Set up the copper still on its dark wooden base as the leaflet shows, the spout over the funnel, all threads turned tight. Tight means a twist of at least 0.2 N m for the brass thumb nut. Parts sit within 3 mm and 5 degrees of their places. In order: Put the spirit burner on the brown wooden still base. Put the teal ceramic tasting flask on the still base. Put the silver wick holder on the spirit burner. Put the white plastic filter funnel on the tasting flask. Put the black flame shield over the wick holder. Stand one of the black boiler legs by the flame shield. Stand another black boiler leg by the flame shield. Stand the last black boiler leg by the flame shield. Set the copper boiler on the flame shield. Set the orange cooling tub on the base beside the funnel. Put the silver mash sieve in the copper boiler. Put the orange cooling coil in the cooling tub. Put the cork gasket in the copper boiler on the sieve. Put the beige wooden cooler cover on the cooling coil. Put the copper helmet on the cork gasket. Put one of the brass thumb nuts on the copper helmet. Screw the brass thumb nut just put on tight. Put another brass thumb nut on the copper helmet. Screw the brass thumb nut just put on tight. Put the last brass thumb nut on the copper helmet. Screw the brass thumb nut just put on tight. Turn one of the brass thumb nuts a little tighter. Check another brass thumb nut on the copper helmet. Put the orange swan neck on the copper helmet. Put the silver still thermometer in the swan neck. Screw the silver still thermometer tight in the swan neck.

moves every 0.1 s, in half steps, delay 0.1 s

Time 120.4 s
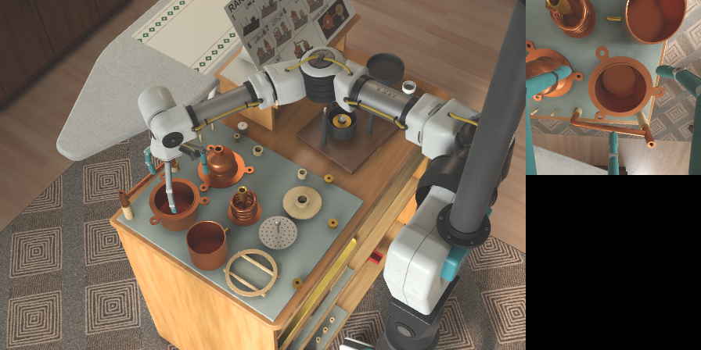C554 R425866505501600500412501453142t500423699i567539699m433539700e516782513

R489538494
hold
hold
R501500496500500500500
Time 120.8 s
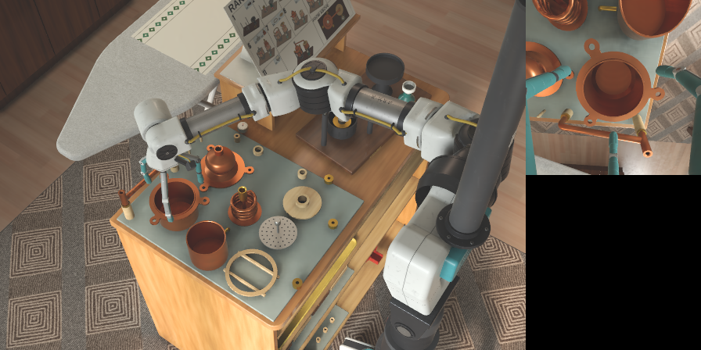C554 R423872505500600500412500452142t500423699i567539699m433539700e515784511

hold
hold
hold
R500514498
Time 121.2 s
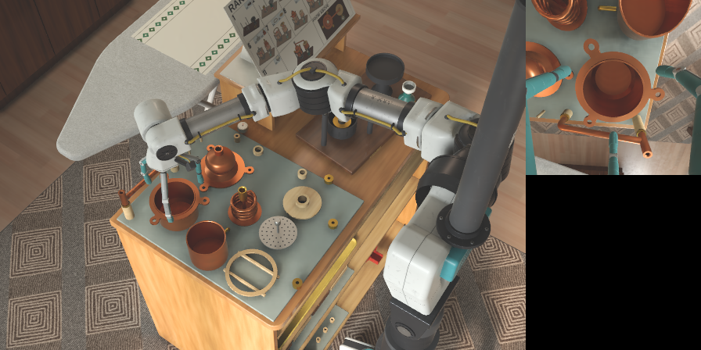C554 R424872504500600500412500452142t500423699i567539699m433539700e515784511

R500530500
R500546500
R500550500
R500552498
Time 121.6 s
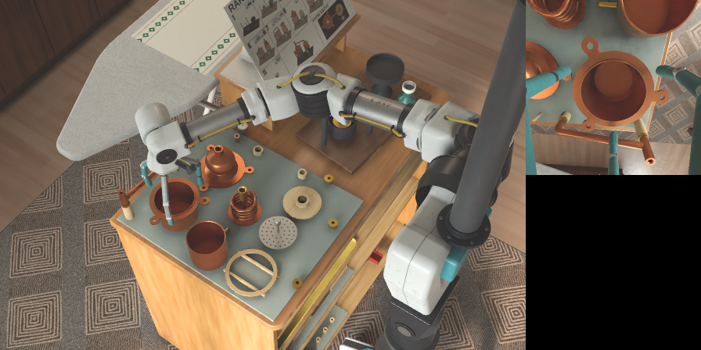C554 R423878505501600500412500452142t500423699i567539699m433539700e514788509

R500550498
R501546496502500502500
R502540498
R502526498
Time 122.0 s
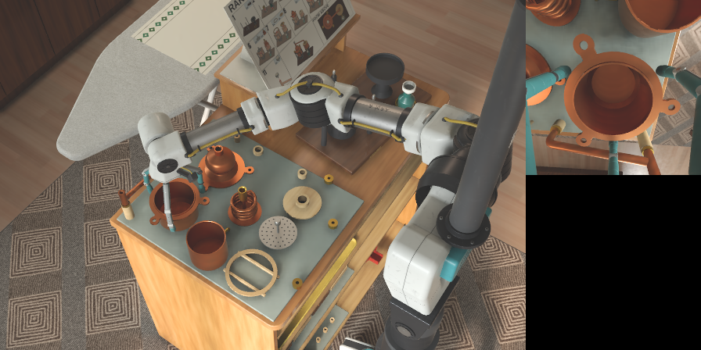C554 R423885505500600500412500452142t500423699i567539699m433539700e514792507

hold
hold
Rt500503500i498498500m502499500
Rt500509500i493496500m507496500
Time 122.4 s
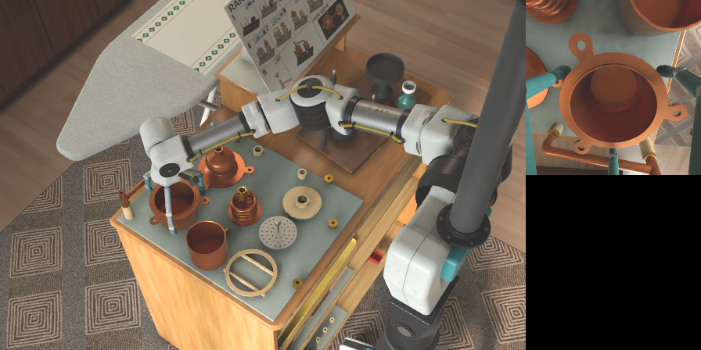C554 R423887505500600500412500452141t500424699i567539699m433539700e514793507

Rt500513500i489494500m510494500
Rt500513500i489494500m510494500
Rt500513500i489494500m510494500
Rt500500501i489494500m510494500
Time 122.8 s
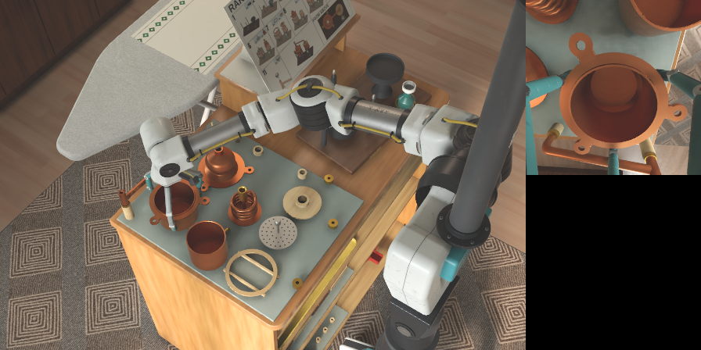C554 R423887505500600500412500452112t500439699i554531699m445531700e514793507

Rt500502500i498498500m502499500
Rt500511500i487491500m511494500
Rt500524498i476485498m523488498
Rt500526498i469481497m530483497
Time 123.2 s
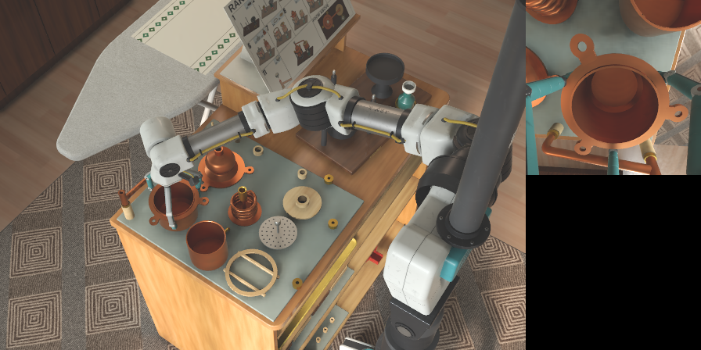C554 R423887505499600500412500452105t500443699i552531699m449530699e514793507

Rt500522498i468480496m530482497
Rt500519499i467479496m530482497
R501498496
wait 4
R501500496i468480496m531484497
hold
hold
R503480496
R504458499e502474511
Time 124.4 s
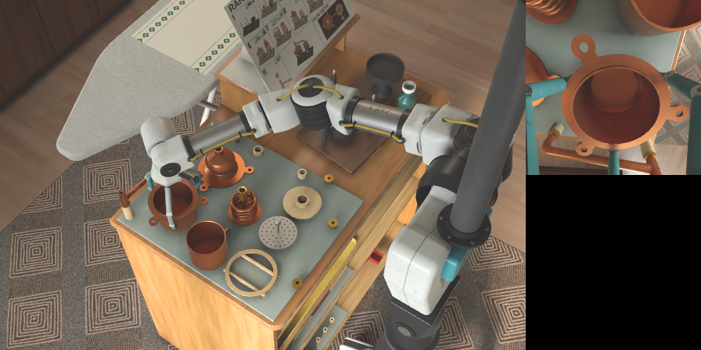C554 R423887505499600500412499452103t500445699i551531699m449530700e514793507

R521428508e516460537
R541402521500502500500i468482496e542446566
R573398539e568448590
R596406555500504500500e592452603
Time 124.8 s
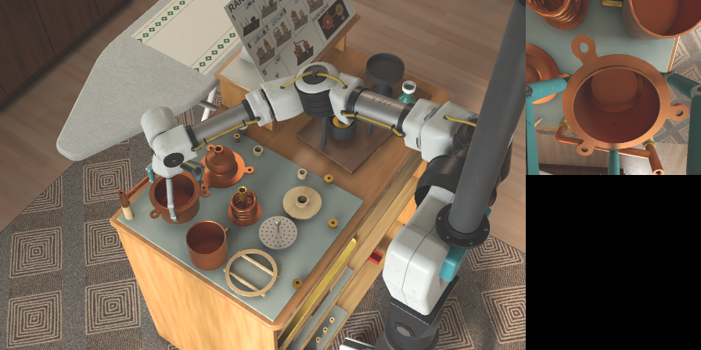C554 R428876508499600500412500453103t500445699i552531699m450530700e520786516

R611418563e605456601
R619424566498504500500i467481496m531485496e610460593
R619424565498504500500e616460584
R621426565e615462574
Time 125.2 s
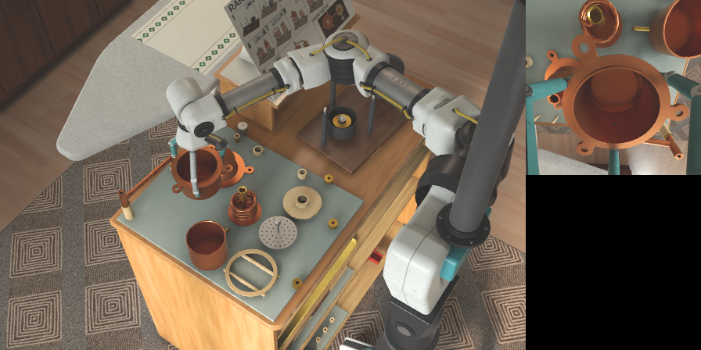C554 R445864518499600500411499454103t500445699i551531699m450530700e537779532

R621428565500504498500e617464564
R621430567500504498500i468482496e618466556
R622434569500504498500e622468549
R624438569498504498500e627474541
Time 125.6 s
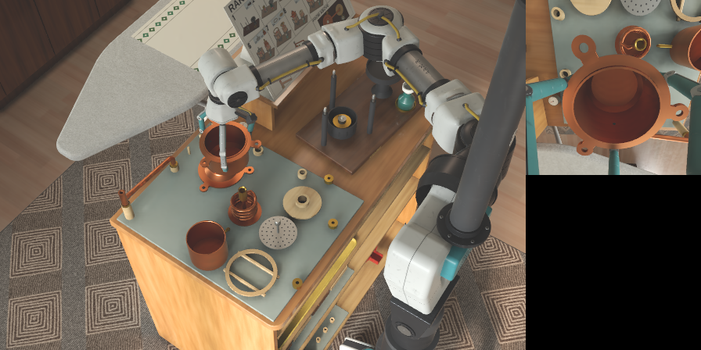C554 R464854530499600500410499456103t500445699i552531699m450531700e556774542

R624440569498504498500e628478534
R626446570500504498500e625478527
R626452570500504498500e631480520
R628456570500504498500i467482496m532486496e628482513
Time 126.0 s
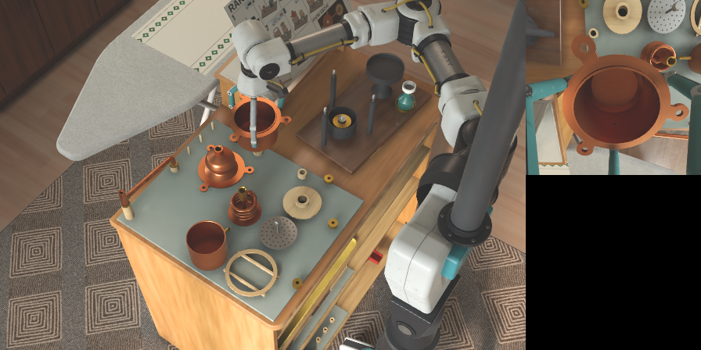C554 R484846541499600500409499458103t500445699i552531699m450531700e576770547

R630458572500504500500e631490506
R630464572500504500500e630492499
R632470573i467483496e627496493
R632474573500504498500e622494488
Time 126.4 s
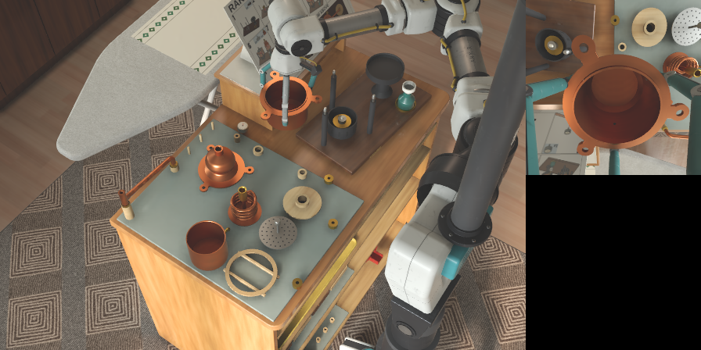C554 R504841553499600500408499460103t500446699i552531699m450531700e597769548

R632476573500504498500
R630478572
R630486572500504500500
R624504569500504500500
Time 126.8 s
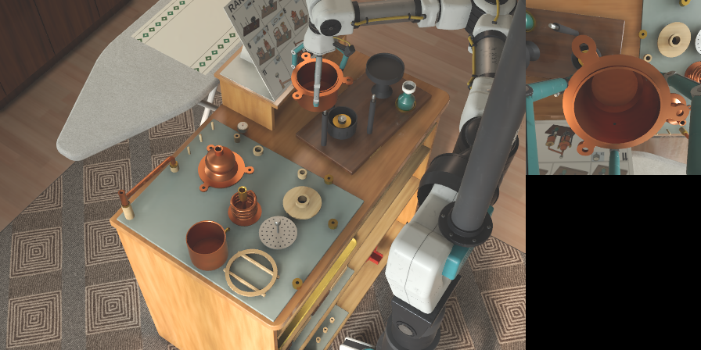C554 R524838566499600500408499462103t500446699i552531699m450531700e615768545

R600544555
R571584538
R539608519
R517608507i467484496
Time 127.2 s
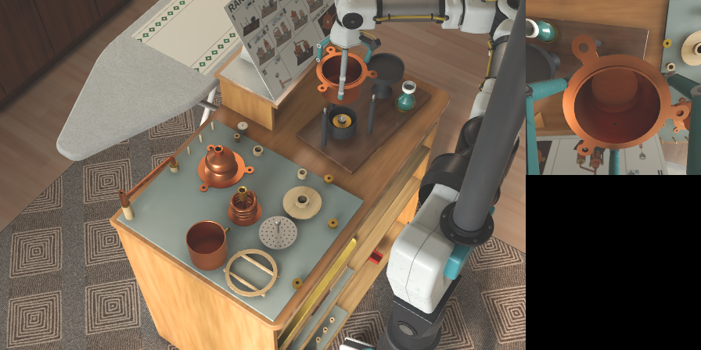C554 R537849574499600499407499463103t500446699i552531699m450531700e624771542

R506588499
R501564496
R501538494
hold
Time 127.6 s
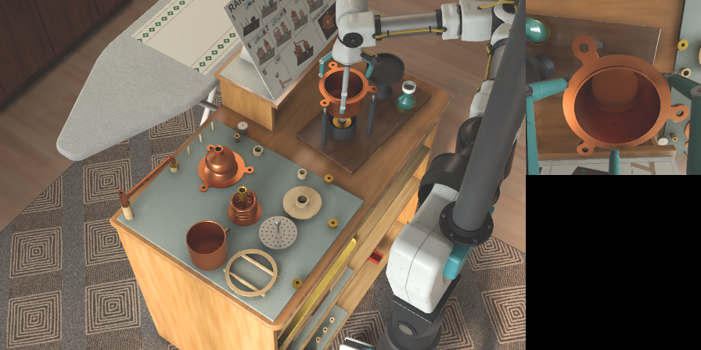C554 R538862574499600500407499463103t500446699i551532699m450531700e624774542

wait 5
Rt501518499i466484496m533486496
R498492498
hold
hold
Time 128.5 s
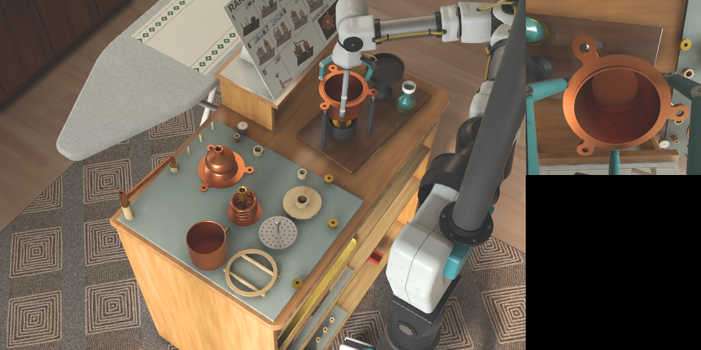C554 R538863574499600500407499463103t500446699i552532699m450532700e624774542

hold
hold
R503494496500502502500
R506498499499502504500
R508502499
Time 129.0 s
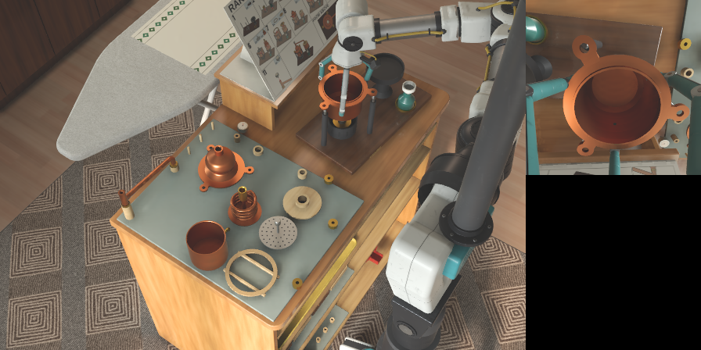C554 R538863574498600500407498464103t500446699i552532699m450532700e624774541

R508504499499502504500t501517499i466485496
R505506497
R503508496
R501510496
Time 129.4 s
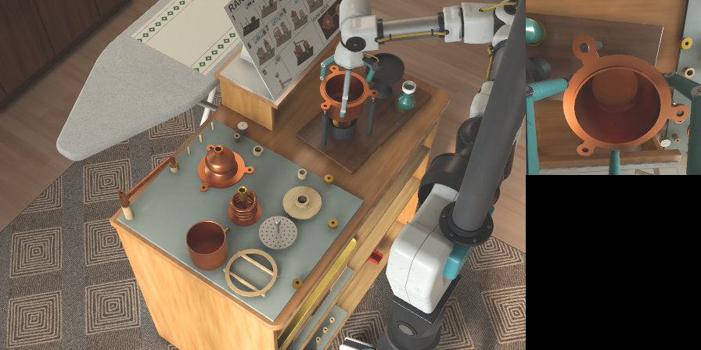C554 R539865574497600499407497464103t500446699i551532699m450532700e625774541

R501510496
R501510496
R501510496
R501510496t501516500m532487496e498496502
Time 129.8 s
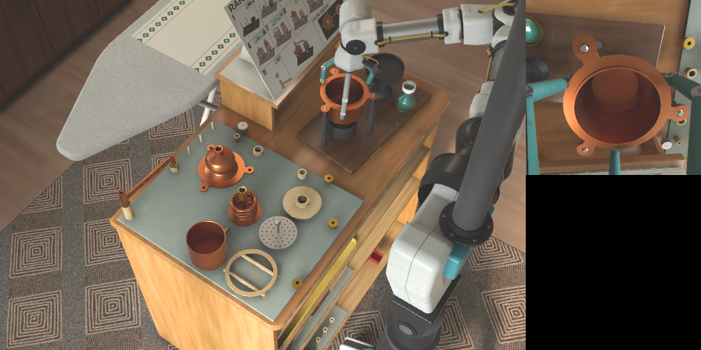C554 R539867574497600499407497465103t500446699i551532699m450532700e625775541

R500508498
R500508498
R500508498
R501508496
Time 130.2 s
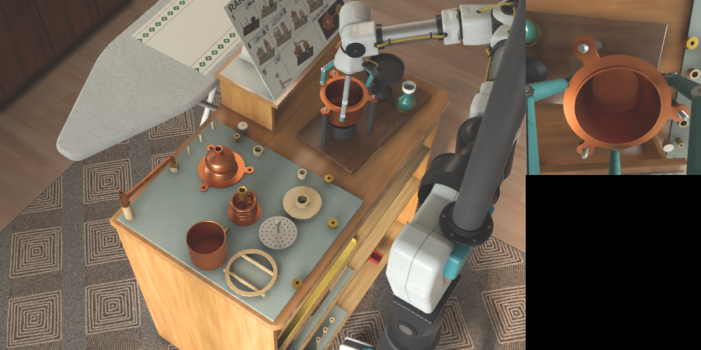C554 R539870574497600499407497465103t500446699i551533699m450532700e624774541

hold
hold
hold
R501498496t501511499i476489498m523490498
Rt500503500i493497500m507497500
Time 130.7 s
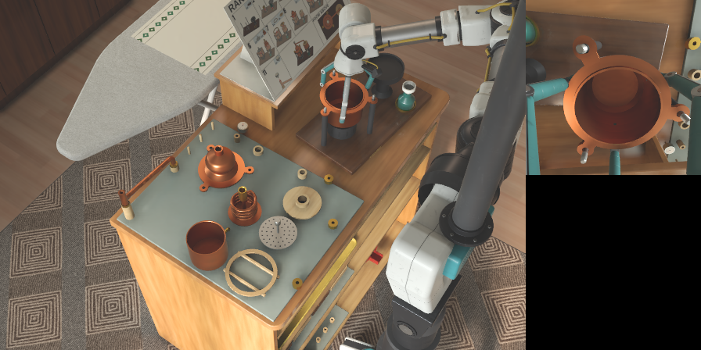C554 R539871574497600499407497465105t500446699i552533699m449532700e624775542

Rt500499500i501500500m499500500
Rt500499500i501501500m499501500
Rt500498500i501501500m499501500
Rt500498500i501501500m499501500
Rt500492500i505502500m495503500
Rt500486500i510504500m490504500
Rt500483500i514506500m486506500
Rt500487501m489504500
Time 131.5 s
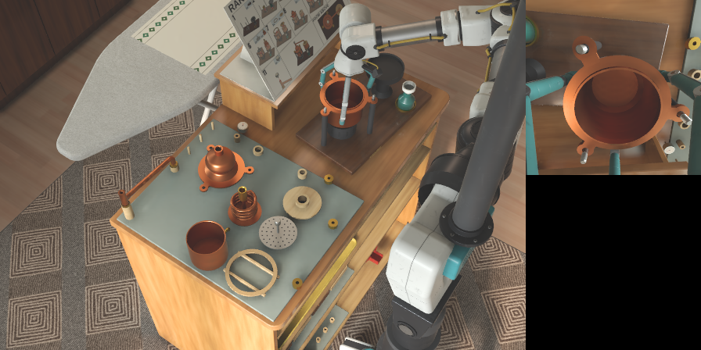C554 R539871574497600499407497465127t500433699i561537700m440537700e624775541

Ri505502500m495502500
Ri500499500m499499500
R500494498
R501476496
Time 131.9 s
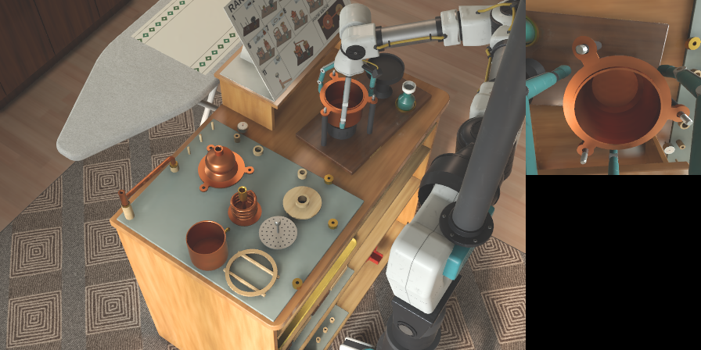C554 R539871574497600499407497465143t500423700i568539700m432539700e624775541

R501456496
R501438496
R501426496
R499412496
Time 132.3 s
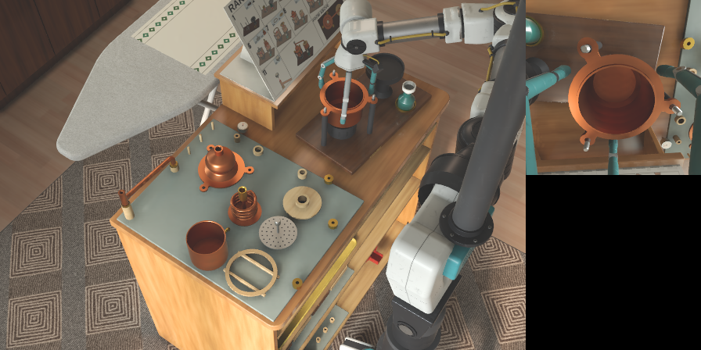C554 R539863574496600500407497465143t500423700i568539700m432539700e626773541

R492406488500498500500t500502500i497498500m502499500
R466416462500494500500t500507500i492495500m507496500
R437434431500488500500t500510500i490494500m510495500
R412456406500484498500t500510500i490494500m510495500
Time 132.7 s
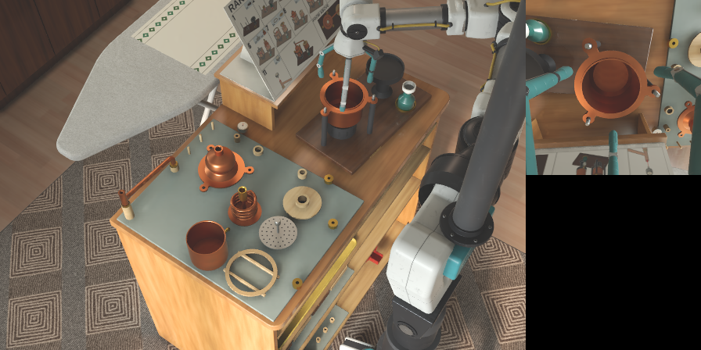C554 R535851570496600500407496462128t500430700i560535699m439535700e625771541

R398470394500482498500t500509500i496498500m504498500e427492526
R393480387500480498500t500503500i496498500m504498500
R394484385500480498500t500499500i499500500m500499500
R394486385500480500500t500506500i489493500m511494500
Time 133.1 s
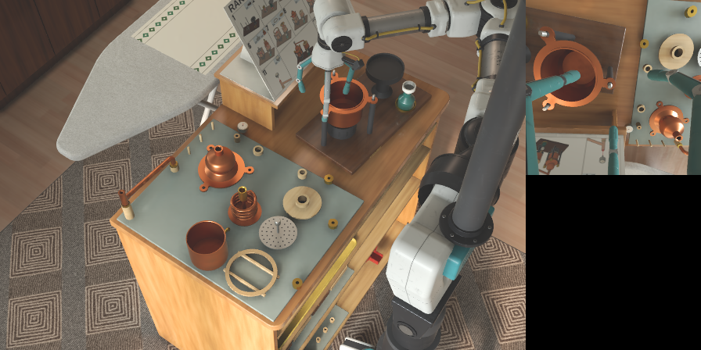C554 R519847554497600500412498453115t500436700i555532699m445532700e612770545

R394488383500480500500t500502500i499499500m502499500
R394492383500480500500t500507500i491495500m509495500e390498514
R394498383500480500500t500498500i504503500m497502500e385500509
R394502385500480500500e378496504
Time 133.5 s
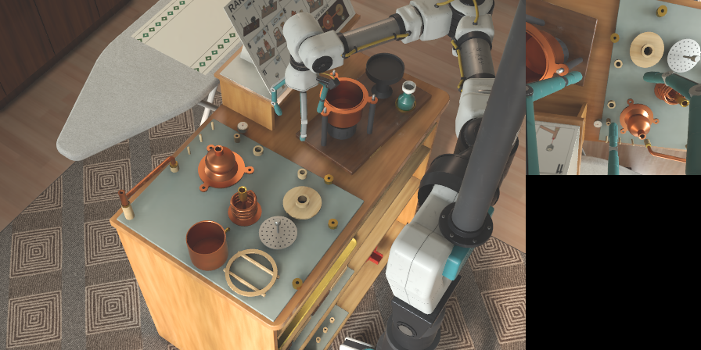C554 R502846536498600500417498444100t500442700i548528700m452528700e594770548

R394508385500480500500m495503500e375502495
R394512385500480500500i502501500
R394514385500480500500
R394524385500480500500
